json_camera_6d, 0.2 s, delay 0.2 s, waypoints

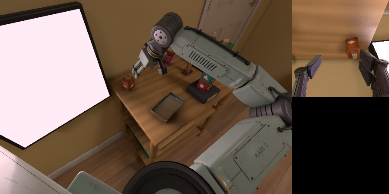R -9 -124 583, -28 26 92, -82 43 -37, 78. Base. Camera 505, 0 -66 -75
{"arm": {"position": [-0.009, -0.124, 0.583], "rotation": [0.492, 0.865, -0.093, -0.824, 0.429, -0.369], "gripper": 0.078}, "base": [0.000, 0.000, 0.000]}

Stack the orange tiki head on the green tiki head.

{"arm": {"position": [-0.065, -0.110, 0.624], "rotation": [0.701, 0.712, 0.043, -0.591, 0.614, -0.524], "gripper": 0.078}, "base": [0.000, 0.000, 0.000]}
